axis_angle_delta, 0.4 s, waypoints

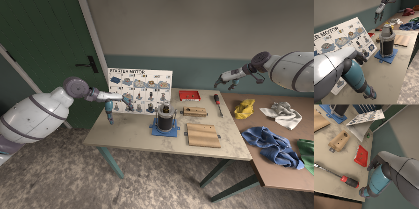R 929 -394 137, 33 -8 -94, 21 98 -1, 48, tips 21 11 154, 21 106 155, 8 55 93. L 618 245 126, -18 -25 -95, -81 58 0, 111, tips 21 8 153, 34 -123 155, 9 -124 154. Base. Camera 206 8 610, 73 7 -69, 9 -100 0

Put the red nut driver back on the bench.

right position: -0.6 0.2 1.5; rotation: 0.47 0.81 0.35 0.4; gripper: 5.3; thumb: 0.0 -0.3 0.0; index: 0.0 0.2 0.0; middle: 0.0 0.0 0.0
left position: 0.0 0.0 0.0; rotation: -0.93 0.14 0.33 0.6; gripper: 11.2; thumb: 0.0 -0.1 0.0; index: 0.0 0.0 0.0; middle: 0.0 0.0 0.0
base: 0.0 0.0 0.0
